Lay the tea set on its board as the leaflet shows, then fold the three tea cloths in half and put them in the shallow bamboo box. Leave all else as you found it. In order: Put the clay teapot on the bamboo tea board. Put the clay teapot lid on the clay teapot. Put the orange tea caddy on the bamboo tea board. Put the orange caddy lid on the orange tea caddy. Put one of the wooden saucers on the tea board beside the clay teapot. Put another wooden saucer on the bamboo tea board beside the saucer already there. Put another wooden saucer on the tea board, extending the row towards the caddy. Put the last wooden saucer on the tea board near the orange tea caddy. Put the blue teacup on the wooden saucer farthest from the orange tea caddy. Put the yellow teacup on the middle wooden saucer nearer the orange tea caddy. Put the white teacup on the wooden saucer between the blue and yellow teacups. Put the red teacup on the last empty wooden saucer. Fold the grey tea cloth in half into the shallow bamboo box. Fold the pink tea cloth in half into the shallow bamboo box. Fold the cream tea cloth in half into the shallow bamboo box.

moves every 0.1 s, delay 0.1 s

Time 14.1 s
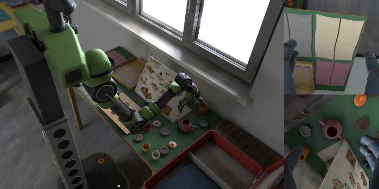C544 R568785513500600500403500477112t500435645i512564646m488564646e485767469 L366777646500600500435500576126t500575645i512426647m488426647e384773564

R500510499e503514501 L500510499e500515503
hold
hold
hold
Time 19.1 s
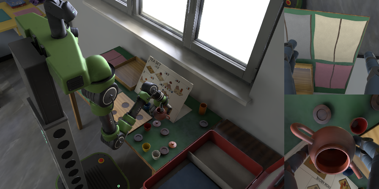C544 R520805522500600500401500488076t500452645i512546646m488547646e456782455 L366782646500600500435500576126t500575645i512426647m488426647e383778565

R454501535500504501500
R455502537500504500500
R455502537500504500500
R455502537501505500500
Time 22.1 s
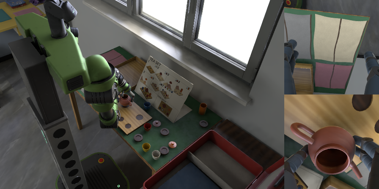C544 R466821567500600500400500508076t500452645i512546646m488547646e450776482 L366782646500600500435500576126t500575645i512426647m488426647e384778565

R500505497
R500505498
R500505498
R500504499
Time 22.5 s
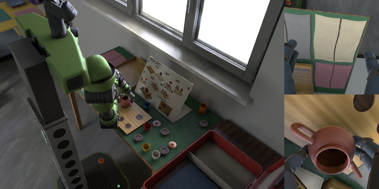C544 R466823566500600500400500509076t500452645i512546646m488547646e450776482 L366782646500600500435500576126t500575645i512426647m488426647e384778565

R500503499
R500503499
R500503499
R499503499
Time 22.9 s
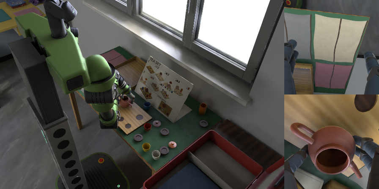C544 R466824566500600500400500509076t500452645i512546646m488547646e450776482 L366782646500600500435500576126t500575645i512426647m488426647e384778565

R499503499
R499503499
hold
R500499499
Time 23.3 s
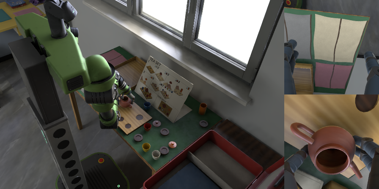C544 R466826566500600500400500509076t500452645i512545646m488546646e450776482 L366782646500600500435500576126t500575645i512426647m488426647e384778565

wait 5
Rt500515499i500489499m500487499
Rt500506500i500495500m500495500
Rt500499500i500501500m500501500
Rt500498500i500502500m500502500
Rt500497500i500503500m500503500
Rt500496500i500504500m500504500
Rt500491500i500510500m500509500
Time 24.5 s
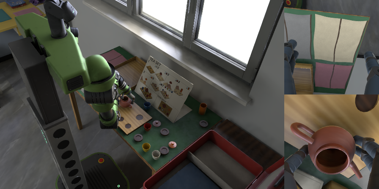C544 R466825566500600500400500509083t500449645i512548646m488549646e450776482 L366782646500600500435500576126t500575645i512426647m488426647e383778565

Rt500490500i500511500m500510500
hold
hold
hold
hold
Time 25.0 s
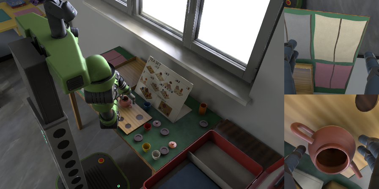C544 R466825566500600500400500509104t500439645i512560646m488560646e450776482 L366782646500600500435500576126t500575645i512426647m488426647e384778565

R499490499
R500478498
R501463498
R504454495500499499500t500501500i500499500m500499500
R514456487500498499500t500505501i500496501m500496501
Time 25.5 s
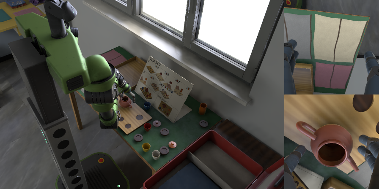C544 R466818566500600500400500509104t500439645i512560646m488560646e450776482 L366782646500600500435500576126t500575645i512426647m488426647e384778565

R525464478500496499500t500504500i500496500m500496500
R536479469500495500500t500501500i500499500m500499500
R541490465500495500500t500505500i500496500m500496500
R544497463500495500500t500504500
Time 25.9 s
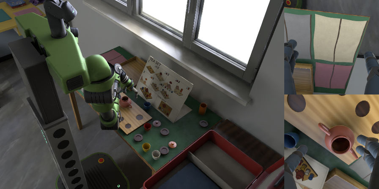C544 R474807560500600500400500504097t500442645i512556647m488556647e453778477 L366782646500600500435500576126t500575645i512426647m488426647e384778565

R544500462500495500500t500505500i500495500m500495500
R544500462500494500500t500505500i500495500m500495500
R544501463500495500500t500505500i500492500m500492500
R545502463500495499500t500505500i500495500m500495500
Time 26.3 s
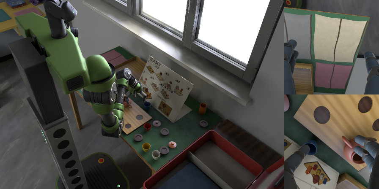C544 R489807548500600500400500498085t500449645i512551647m488551647e455781467 L366782646500600500435500576126t500575645i512426647m488426647e383778565

R545504464500496499500t500508500i500492500m500492500
R545507465500496499500t500505500i500495500m500495500
R546509466500496499500t500508500i500492500m500492500
R545512466t500502500i500499500m500499500
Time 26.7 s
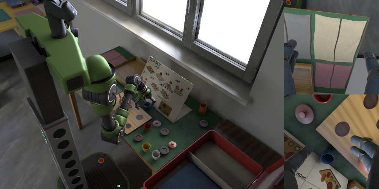C544 R504809537500600500400500493070t500456645i512543647m488543647e456782459 L366782646500600500435500576126t500575645i512426647m488426647e383778565

R544515468500497499500t500507500i500495500m500495500
R536524472t500506500i500493500m500493500
R527532479500498500500t500504500i500496500m500496500
R516532487t500506499i500495499m500495499
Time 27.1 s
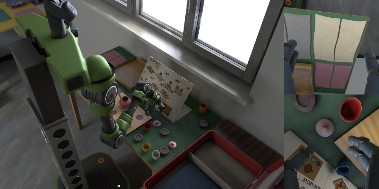C544 R518815527500600500400500490057t500463646i512537647m488537647e455782455 L366782646500600500435500576126t500575645i512426647m488426647e383778565

R507525493t500503500i500497500m500497500
R502514497t500505500i500495500m500495500
R500507499t500504500i500495500m500495500
Rt500502500i500498500m500498500
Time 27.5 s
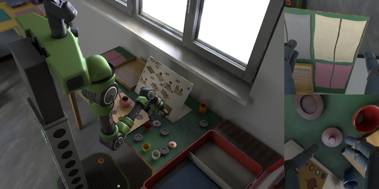C544 R521823525500600500401500489047t500468645i512532646m488532646e455782454 L366782646500600500435500576126t500575645i512426647m488426647e383778565

Rt500509498i500494499m500494499
Rt500502500i500498500m500498500
Rt500507499i500494499m500494499
R500501499t500497501i500500501m500500501
